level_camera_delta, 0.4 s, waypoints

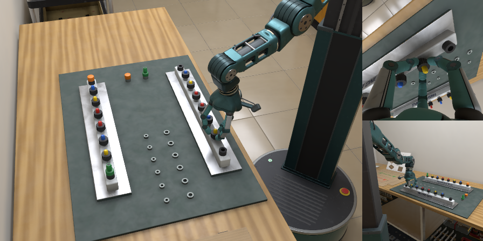R 111 866 935, -22 96 -20, -67 -29 -68, 23, tips 0 -18 151, 18 10 152, -18 11 152. Base. Camera 1804, 0 66 75, 100 0 0

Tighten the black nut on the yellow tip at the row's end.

R499499498494608496485t500513495i481489489m519489490 B500500500
